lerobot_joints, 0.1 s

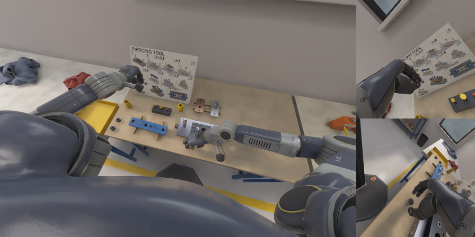R joints 43 65 -124 106 77 -36 -38, 281 -23 44, 0 -1 -100, -18 98 0, 38, tips 15 20 125, 24 73 125, 6 73 125, -10 41 67, -21 39 60. L joints 91 74 -98 125 30 -50 53, 472 309 253, 34 2 -94, -94 -5 -34, 0, tips 15 -41 124, 24 -50 125, 6 -50 125, -10 -41 61, -22 -40 55. Torso joints 710. Base. Head 14 62. Camera 95 17 692, 45 11 -88, 24 -97 0
{"right_j1.pos": 43.3, "right_j2.pos": 64.7, "right_j3.pos": -124.0, "right_j4.pos": 105.8, "right_j5.pos": 77.2, "right_j6.pos": -36.1, "right_j7.pos": -37.9, "right_grip.pos": 39, "right_thumb_x.pos": 14.8, "right_thumb_y.pos": 20.5, "right_thumb_z.pos": 124.6, "right_index_x.pos": 23.9, "right_index_y.pos": 73.2, "right_index_z.pos": 125.1, "right_middle_x.pos": 6.4, "right_middle_y.pos": 73.3, "right_middle_z.pos": 125.2, "right_ring_x.pos": -9.8, "right_ring_y.pos": 40.5, "right_ring_z.pos": 66.5, "right_little_x.pos": -21.1, "right_little_y.pos": 38.7, "right_little_z.pos": 59.9, "left_j1.pos": 90.7, "left_j2.pos": 73.9, "left_j3.pos": -98.1, "left_j4.pos": 124.5, "left_j5.pos": 30.3, "left_j6.pos": -50.3, "left_j7.pos": 52.7, "left_grip.pos": 0, "left_thumb_x.pos": 15.1, "left_thumb_y.pos": -41.4, "left_thumb_z.pos": 124.3, "left_index_x.pos": 24.0, "left_index_y.pos": -50.2, "left_index_z.pos": 125.2, "left_middle_x.pos": 6.4, "left_middle_y.pos": -50.3, "left_middle_z.pos": 125.4, "left_ring_x.pos": -10.1, "left_ring_y.pos": -41.2, "left_ring_z.pos": 60.9, "left_little_x.pos": -21.7, "left_little_y.pos": -40.3, "left_little_z.pos": 55.4, "t1.pos": 710.2, "forward.pos": 0.0, "left.pos": 0.0, "turn_left.pos": 0.0, "pan.pos": 14.2, "tilt.pos": 62.0}

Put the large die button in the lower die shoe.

{"right_j1.pos": 43.4, "right_j2.pos": 62.2, "right_j3.pos": -126.0, "right_j4.pos": 102.7, "right_j5.pos": 76.5, "right_j6.pos": -34.3, "right_j7.pos": -40.2, "right_grip.pos": 31, "right_thumb_x.pos": 14.8, "right_thumb_y.pos": 25.5, "right_thumb_z.pos": 124.6, "right_index_x.pos": 23.9, "right_index_y.pos": 69.2, "right_index_z.pos": 125.1, "right_middle_x.pos": 6.4, "right_middle_y.pos": 68.3, "right_middle_z.pos": 125.2, "right_ring_x.pos": -9.8, "right_ring_y.pos": 40.6, "right_ring_z.pos": 66.5, "right_little_x.pos": -20.9, "right_little_y.pos": 38.7, "right_little_z.pos": 60.0, "left_j1.pos": 90.7, "left_j2.pos": 73.9, "left_j3.pos": -98.1, "left_j4.pos": 124.5, "left_j5.pos": 30.3, "left_j6.pos": -50.3, "left_j7.pos": 52.7, "left_grip.pos": 0, "left_thumb_x.pos": 15.9, "left_thumb_y.pos": -45.7, "left_thumb_z.pos": 123.0, "left_index_x.pos": 22.6, "left_index_y.pos": -47.6, "left_index_z.pos": 124.6, "left_middle_x.pos": 5.8, "left_middle_y.pos": -48.2, "left_middle_z.pos": 123.8, "left_ring_x.pos": -10.2, "left_ring_y.pos": -40.9, "left_ring_z.pos": 61.3, "left_little_x.pos": -21.4, "left_little_y.pos": -40.3, "left_little_z.pos": 55.4, "t1.pos": 710.2, "forward.pos": -0.1, "left.pos": 0.0, "turn_left.pos": 0.0, "pan.pos": 14.2, "tilt.pos": 61.9}
